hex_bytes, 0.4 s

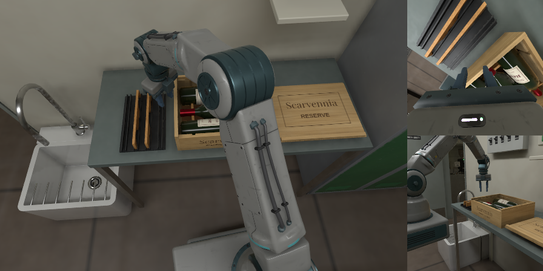R -138 673 505, 2 100 0, 60 -2 80, 36. Base. Camera 824, -1 88 47, 100 1 0

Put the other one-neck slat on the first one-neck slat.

93564D8818237DFB74AB5800800800
